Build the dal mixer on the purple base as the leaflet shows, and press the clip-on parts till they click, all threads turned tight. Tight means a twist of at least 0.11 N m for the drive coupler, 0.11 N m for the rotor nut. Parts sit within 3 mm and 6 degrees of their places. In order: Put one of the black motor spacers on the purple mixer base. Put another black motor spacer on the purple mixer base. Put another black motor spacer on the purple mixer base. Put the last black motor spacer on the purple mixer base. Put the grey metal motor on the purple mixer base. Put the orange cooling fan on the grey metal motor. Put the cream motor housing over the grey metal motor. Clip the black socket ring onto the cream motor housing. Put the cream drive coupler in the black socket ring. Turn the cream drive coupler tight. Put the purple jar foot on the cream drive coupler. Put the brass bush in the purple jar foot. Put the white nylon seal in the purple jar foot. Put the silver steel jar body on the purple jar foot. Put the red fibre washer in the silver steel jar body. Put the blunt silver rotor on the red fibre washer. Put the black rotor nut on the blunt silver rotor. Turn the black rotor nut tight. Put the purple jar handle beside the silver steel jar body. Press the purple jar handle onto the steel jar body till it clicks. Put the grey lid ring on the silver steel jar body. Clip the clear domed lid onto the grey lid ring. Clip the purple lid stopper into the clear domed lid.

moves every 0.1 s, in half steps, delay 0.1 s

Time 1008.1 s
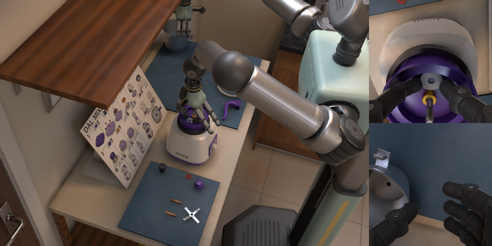C548 R510780646500600500508500400028t500476645i523522646m500522647r477522647e574691609 L518773505500600500417501556018t500519644i523399631m500484646r477397629e538664441

L502496497
Lt500500501m500497501
hold
Lm500499500
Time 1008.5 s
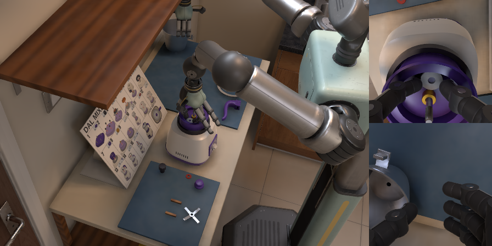C548 R510780646500600500508500400028t500476645i523522646m500522647r477522647e574692609 L518773505501600499417501556019t500519645i523399631m500483647r477397629e538663441

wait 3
Lt500499500i500498498m500502500
L502500497t500496499i500499499m500505499r500501501
Lt500495498i500502501m500505498r500505505
L502502497t500499500i500497497m500500501r500500499
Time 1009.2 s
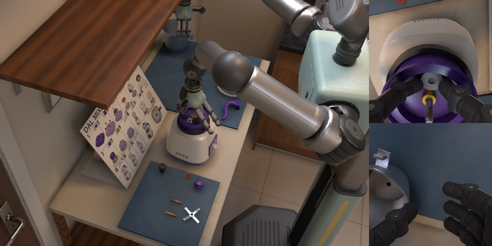C548 R510780646500600500508500400028t500476645i523522646m500522647r477522647e574691609 L518773505500600499417501556013t500517645i523401632m500486646r477398630e538664441

L502502497t500501500m500498501r500499499
L501504498i500496496r500496497
Li500496496m500497501
L502506497m500496502r500498498
